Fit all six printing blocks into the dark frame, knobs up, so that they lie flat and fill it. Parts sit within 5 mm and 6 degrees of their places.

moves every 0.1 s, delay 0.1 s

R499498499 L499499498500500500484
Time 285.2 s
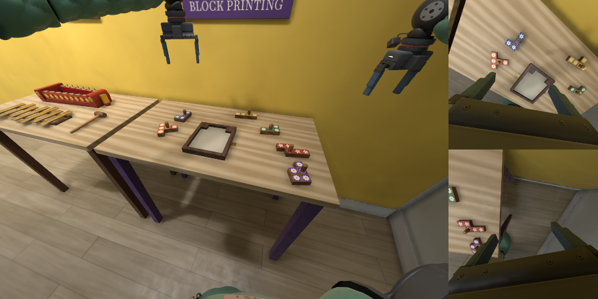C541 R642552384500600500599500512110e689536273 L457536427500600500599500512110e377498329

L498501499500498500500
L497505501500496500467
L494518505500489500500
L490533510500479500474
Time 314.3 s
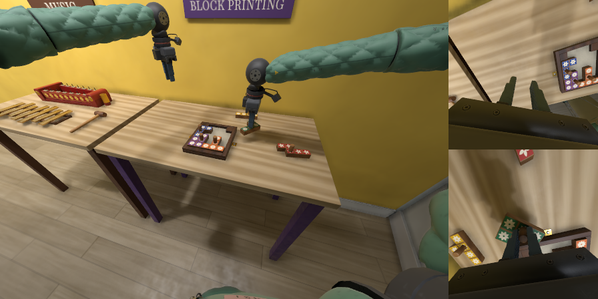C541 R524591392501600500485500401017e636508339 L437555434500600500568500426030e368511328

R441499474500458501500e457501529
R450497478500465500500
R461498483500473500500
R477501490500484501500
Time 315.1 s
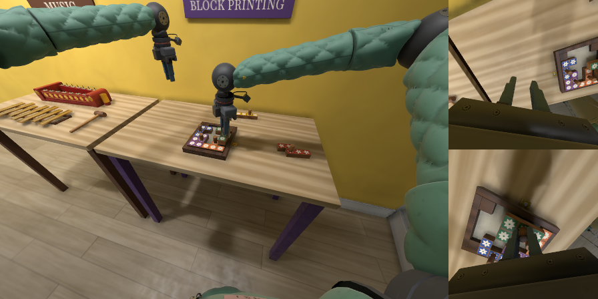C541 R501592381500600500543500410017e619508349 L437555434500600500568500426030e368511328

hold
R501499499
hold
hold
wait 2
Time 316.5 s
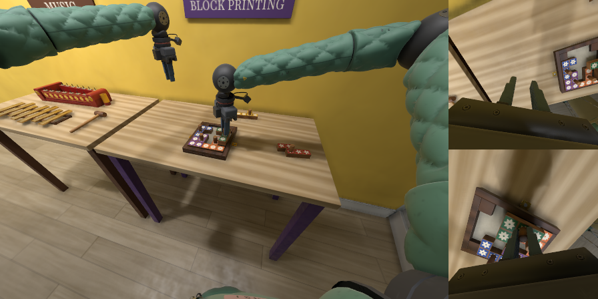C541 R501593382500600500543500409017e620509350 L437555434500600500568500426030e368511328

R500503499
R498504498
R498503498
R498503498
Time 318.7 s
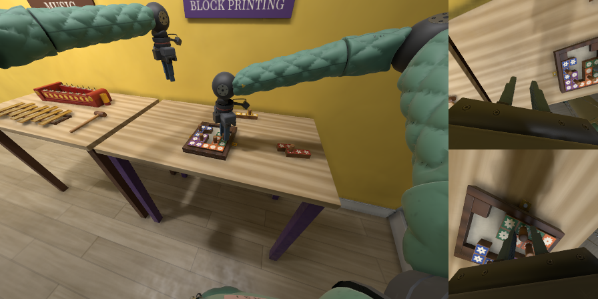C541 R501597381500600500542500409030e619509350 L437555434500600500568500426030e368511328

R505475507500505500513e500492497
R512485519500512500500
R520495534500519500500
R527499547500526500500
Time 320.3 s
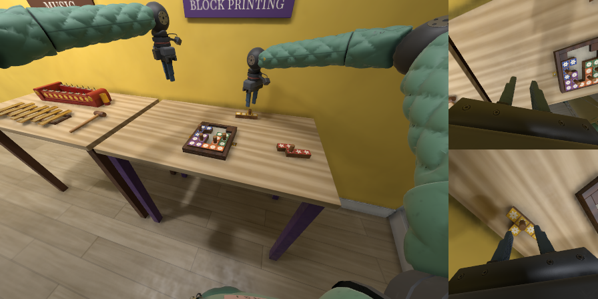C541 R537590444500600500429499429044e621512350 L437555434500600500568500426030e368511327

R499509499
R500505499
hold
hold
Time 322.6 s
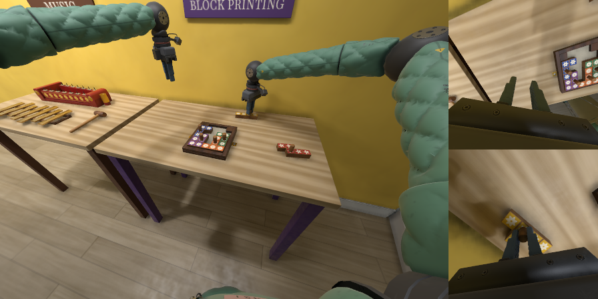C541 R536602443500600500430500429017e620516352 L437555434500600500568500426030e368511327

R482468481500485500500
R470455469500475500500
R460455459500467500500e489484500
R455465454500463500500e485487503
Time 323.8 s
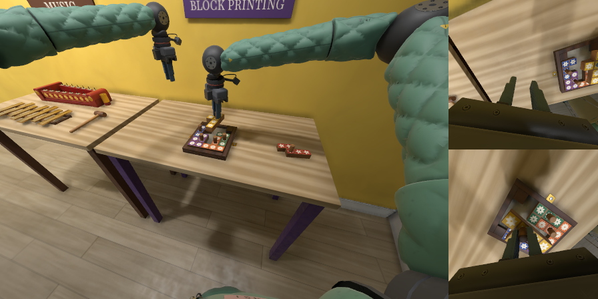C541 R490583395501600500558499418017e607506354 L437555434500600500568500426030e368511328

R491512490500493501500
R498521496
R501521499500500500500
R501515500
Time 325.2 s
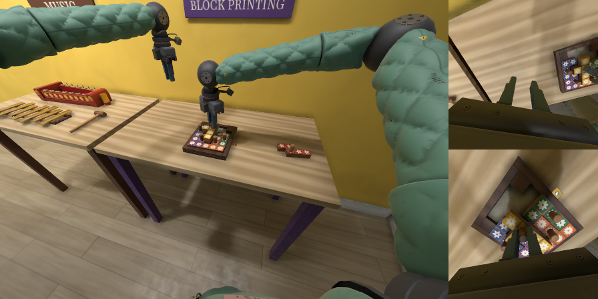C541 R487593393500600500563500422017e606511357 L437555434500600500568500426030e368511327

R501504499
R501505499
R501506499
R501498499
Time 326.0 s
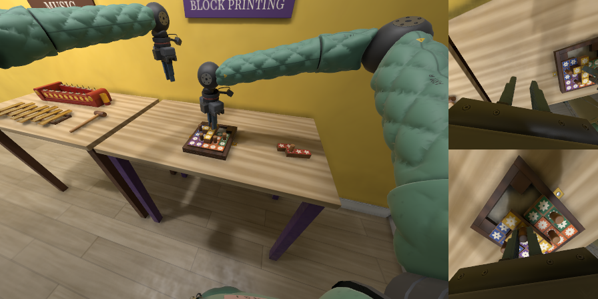C541 R487594393500600500563500422017e606512357 L437555434500600500568500426030e368511327

hold
R500497499
R500496499
R500495499
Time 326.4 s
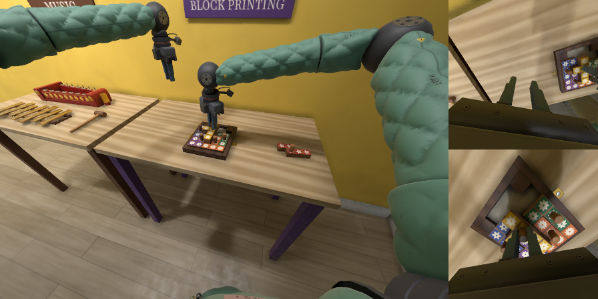C541 R487594393500600500563500422017e606512357 L437555434500600500568500426030e368511327

hold
hold
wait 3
R502499499
hold
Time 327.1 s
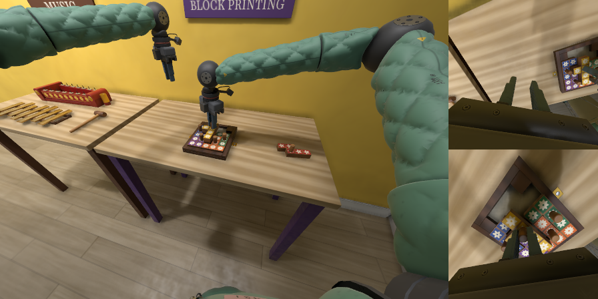C541 R487593393500600500563500422017e606512357 L437555434500600500568500426030e368511327

hold
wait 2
R501499500500499500500
R502501500
R501503499
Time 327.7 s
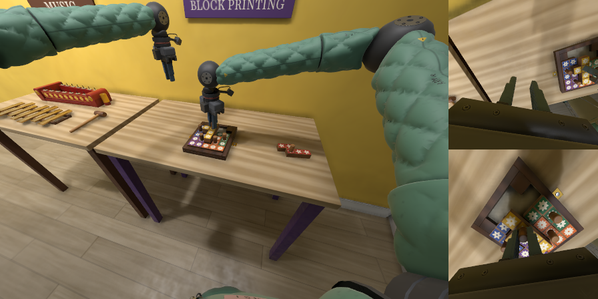C541 R488593394500600500564500423017e606512357 L437555434500600500568500426030e368511327

R501504499
R500504499
R500504499
R500504499
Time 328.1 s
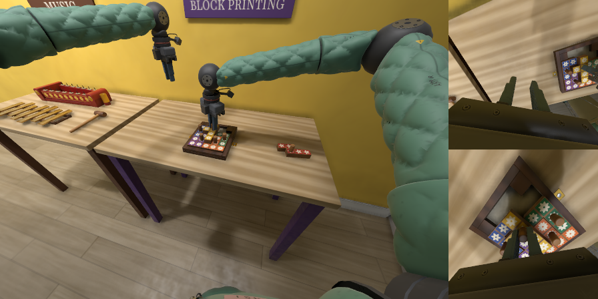C541 R488596394500600500564500423017e606513357 L437555434500600500568500426030e368511327

R501504499
R501504499
R500504499
R500505499
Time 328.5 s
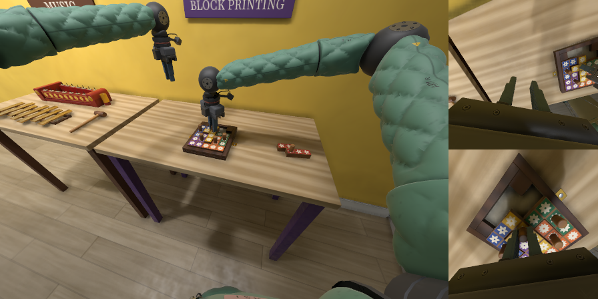C541 R488598394500600500564500423017e606515358 L437555434500600500568500426030e368511327

hold
R501501499
hold
hold
R500499499500500500513
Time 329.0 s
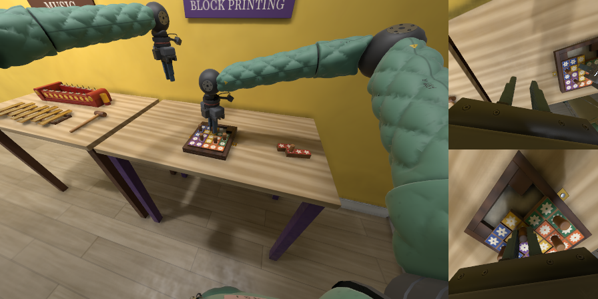C541 R488599394500600500564500423017e606515358 L437555434500600500568500426030e368511328

hold
hold
R501499499
R501497499
R501491499
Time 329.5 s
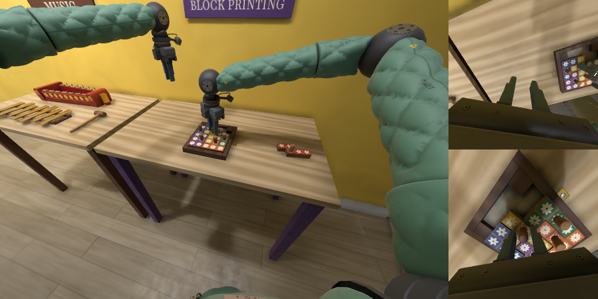C541 R488600394500600500564500423030e606515358 L437555434500600500568500426030e368511327

R501483499500500501507e497497500
R502475498500501501500e499493498
R507472497500504500514e503491496
R519481493500511500500e514494492
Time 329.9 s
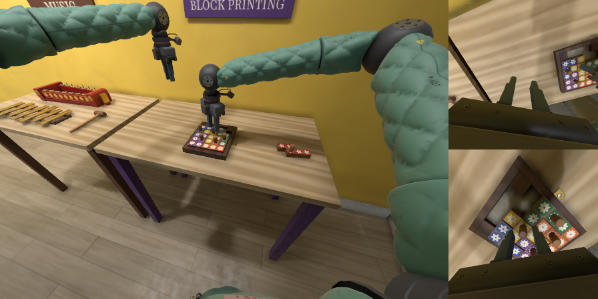C541 R488592393499600500563500422044e608511356 L437555434500600500568500426030e368511327

R533492488500520500500
R549498482500529500500
R559498479499535500500
R563498478499537500500e551500470
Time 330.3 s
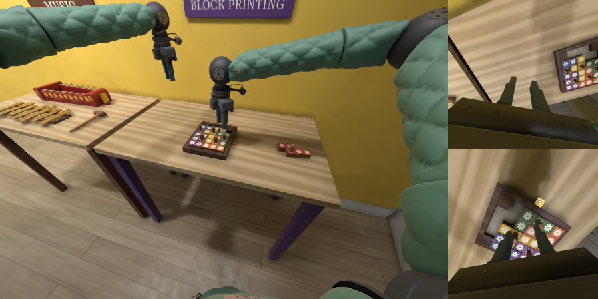C541 R504589388500600500535500406044e625509347 L437555434500600500568500426030e368511327

R564499478500539500500e551500466
R562499477500538499500e551504464
R563499477499539499500e552509461
R564499477499539500500e550510457
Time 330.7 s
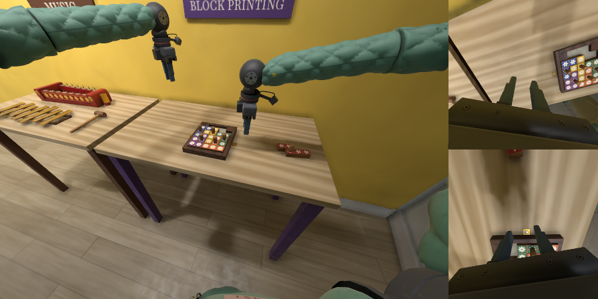C541 R530590379499600500480500402044e648509330 L437555434500600500568500426030e368511328

R564498478500539500500
R562498478500538499500
R559499479499536499500
R549499482499531499500e532520462
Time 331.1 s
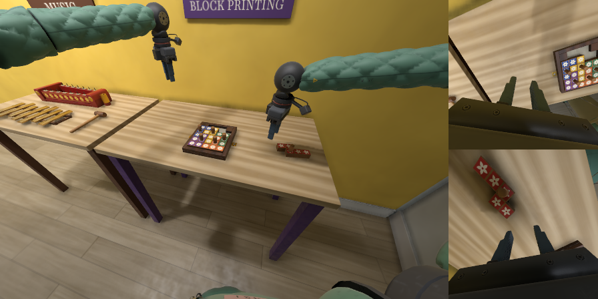C541 R556590371499600500431500427044e669517309 L437555434500600500568500426030e368511328

R538499486500524499500e523515470
R520499492500513499500
R508502496500506499500
R501506499
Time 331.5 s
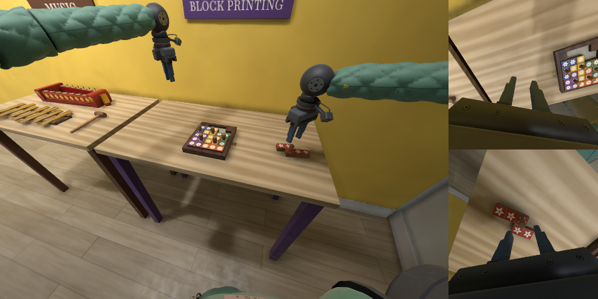C541 R569590366499600500413499450044e676522299 L436555435500600500568500426030e367511328

R500508499
R500505499
hold
hold
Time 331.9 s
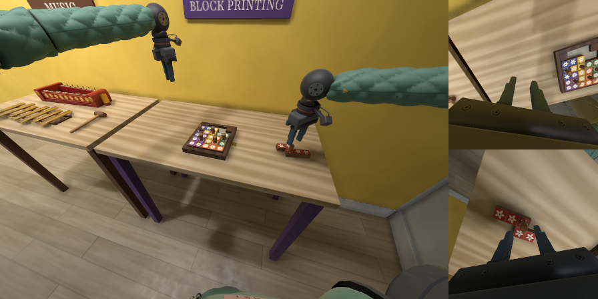C541 R570593366500600500413500451044e676523299 L437555435500600500568500426030e367511328

hold
hold
R499499499
R498499499
R498498499
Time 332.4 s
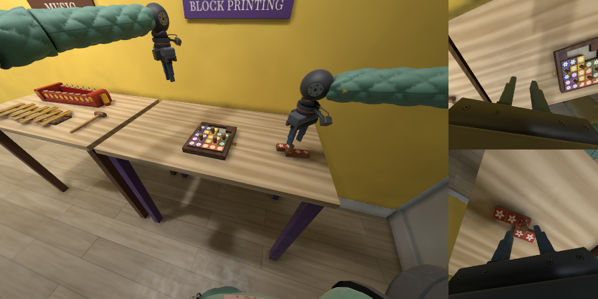C541 R570593366500600500413500451044e676523300 L437555435500600500568500426030e367511328

hold
R499498499
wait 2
R499502499
R499507499
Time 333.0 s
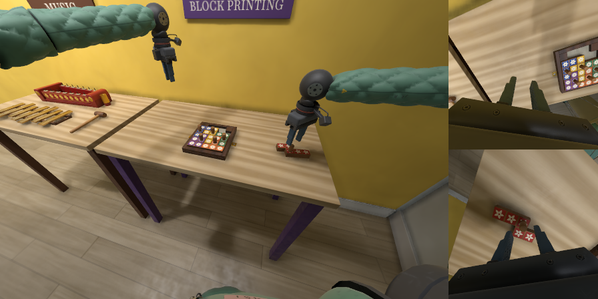C541 R569593366500600500413500451044e676523300 L437555435500600500568500426030e367511328

R499514498
R499519498500500500492e498514509
R499518499e499516509
R499513499500500500460
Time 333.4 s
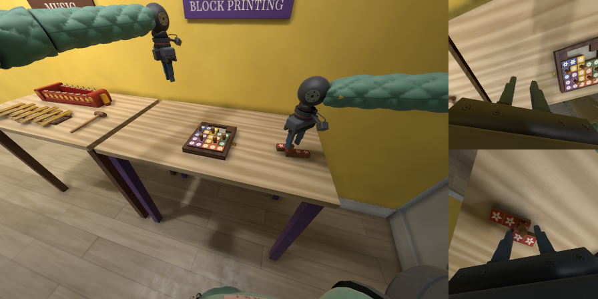C541 R569600366500600500413500451040e676528301 L437555435500600500568500426030e368511328

R499506499500500500464
R499502498
hold
hold
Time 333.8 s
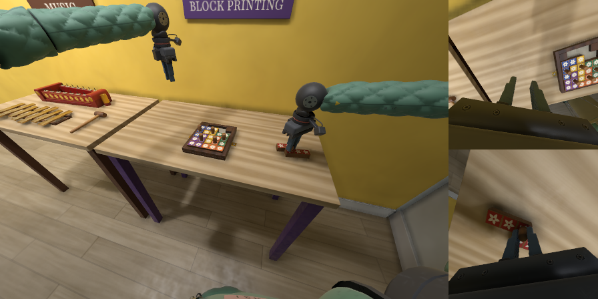C541 R569602366500600500413500451017e676528302 L437555435500600500568500426030e368511328

R498498499500498500500
R496491500500496500500
R489478504500488500500
R481464510500478500500
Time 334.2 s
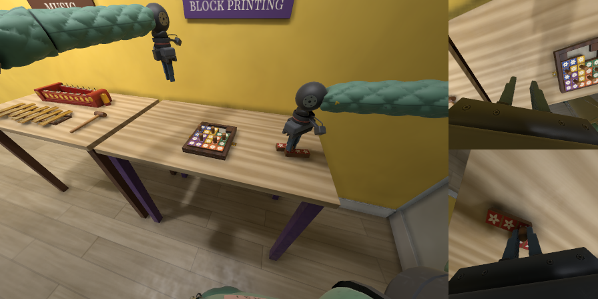C541 R568600366500600500415500447017e675527303 L437555435500600500568500426030e367511328

R473464515500469500500e477477528
R469476517500463500500e472479533
R467489518501460500500e471486535
R466496519501459500500e469491537
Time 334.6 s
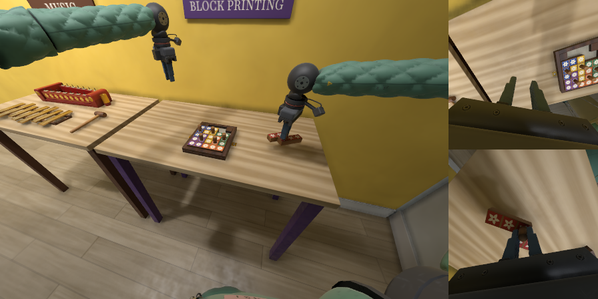C541 R558589373500600499448500415017e666519314 L436555435500600500568500426030e368511328

R466498520500459500500e469494537
R466498519500459501500e468496535
R465498518500458501500e468498534
R465498519501458500500e468499533
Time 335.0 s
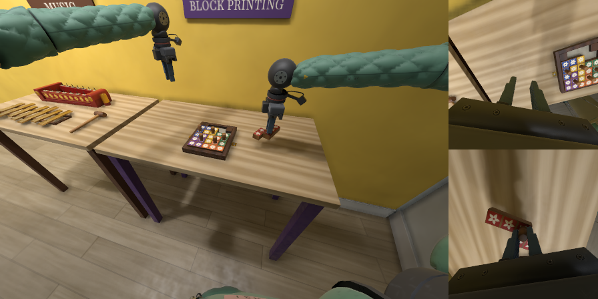C541 R544589381500600499505499400017e654516327 L437555434500600500568500426030e368511328

R465498519501459500500e466501533
R466498519501459500500e467503531
R467499518500459501500e467504529
R467499518500459501500e466505528
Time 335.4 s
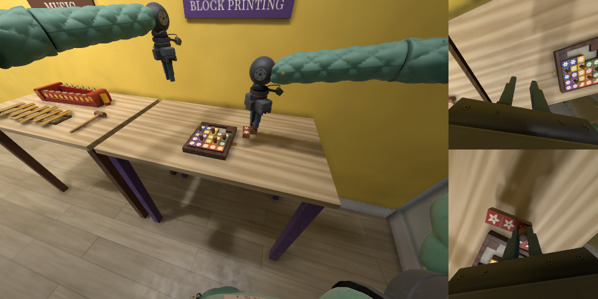C541 R529589390500600500561500421017e641516338 L437555434500600500568500426030e368511328

R466498519501459500500e465507528
R466498519501459500500e465508527
R465498519501458500500e464509526
R466498518500459500500e464511525
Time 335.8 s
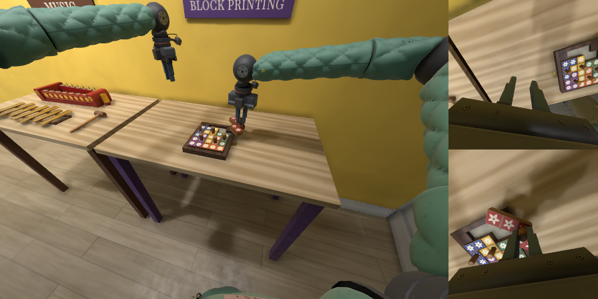C541 R515589398500600500595500469017e628517348 L437555434500600500568500426030e368511328

R468498517500462500500e467511522
R471498516500464500500e468510520
R478499512501472501500e475509515
R485500508501481501500
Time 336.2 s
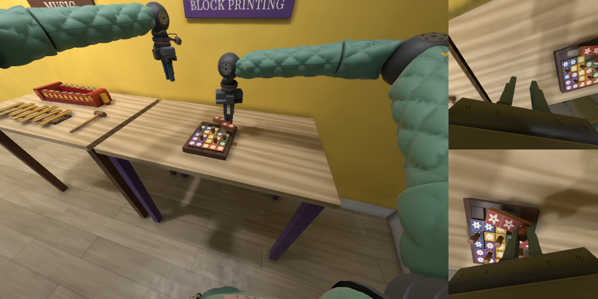C541 R503589405500600499597500522017e617519355 L437555434500600500568500426030e368511327

R493504504501491500500
R498508500500497500500
R500508499
R501505499
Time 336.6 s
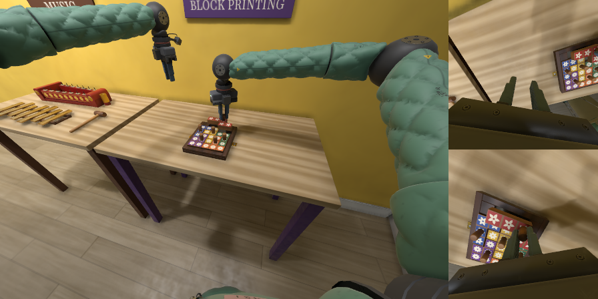C541 R500591407500600500594500534017e615522356 L437555434500600500568500426030e368511327

hold
hold
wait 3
R501499498
hold
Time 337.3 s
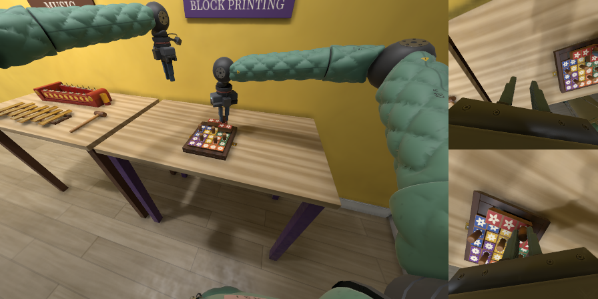C541 R500593407500600500594500534017e615522356 L437555434500600500568500426030e368511327

hold
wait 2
R501499499
R501501499
R501502499
